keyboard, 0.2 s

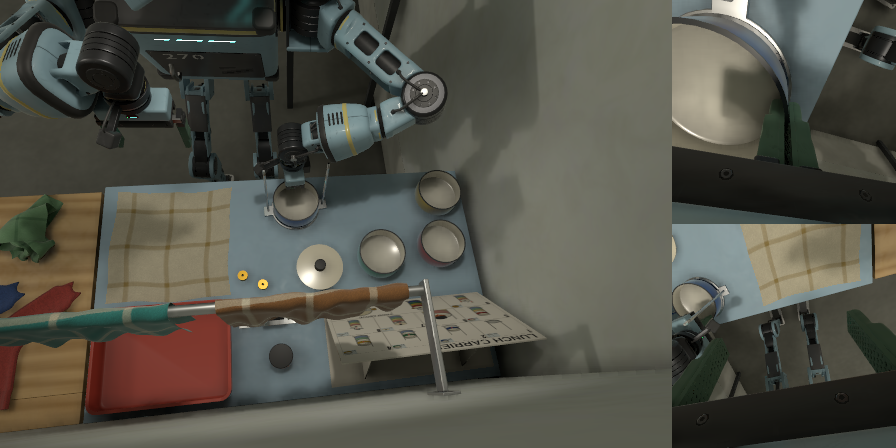R -267 708 429, 0 100 0, -100 0 -6, 110. L -14 1064 531, 0 100 0, -18 0 98, 3. Base. Camera 1106, 9 93 36, 99 -10 0

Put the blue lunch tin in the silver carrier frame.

L> f2 x3
